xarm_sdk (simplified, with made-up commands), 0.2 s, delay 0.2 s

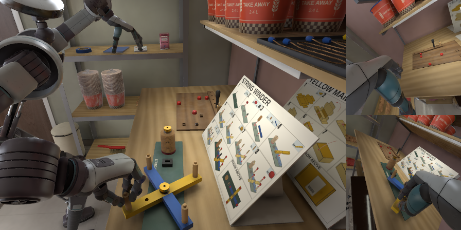R 297 -756 993, 17 6 -98, 93 33 18, 5, tips 22 44 152, 34 68 154, 9 70 154. L 509 15 1203, 0 0 -100, -100 0 0, 119, tips 21 14 152, 30 -130 154, 6 -130 154. Camera 270 -1134 1406, 35 81 -47, 91 -41 -2
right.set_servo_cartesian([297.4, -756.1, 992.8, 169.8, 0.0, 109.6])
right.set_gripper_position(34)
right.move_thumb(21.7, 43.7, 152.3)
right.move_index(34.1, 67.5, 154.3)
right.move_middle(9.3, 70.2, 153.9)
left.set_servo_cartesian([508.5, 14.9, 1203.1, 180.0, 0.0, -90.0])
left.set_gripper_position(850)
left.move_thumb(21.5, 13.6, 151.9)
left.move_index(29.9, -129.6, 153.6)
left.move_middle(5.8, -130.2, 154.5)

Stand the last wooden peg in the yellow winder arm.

right.set_servo_cartesian([301.5, -774.5, 992.5, 170.0, 0.2, 109.6])
right.set_gripper_position(0)
right.move_thumb(22.5, 53.0, 149.8)
right.move_index(33.1, 64.5, 153.3)
right.move_middle(8.4, 64.3, 151.0)
left.set_servo_cartesian([508.5, 15.1, 1203.2, 180.0, 0.0, -90.0])
